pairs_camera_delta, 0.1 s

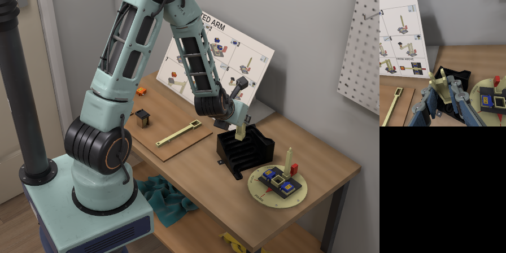R 147 -26 1605, 34 12 93, 88 32 -36, 21. Base. Camera 1211, 0 -77 -64

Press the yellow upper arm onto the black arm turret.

position x=+44 y=+22 z=-25 rotation rx=+0.0 ry=+5.9 rz=+4.9 grip=-20 | base forward=+0 left=+0 turn_left=+0.0
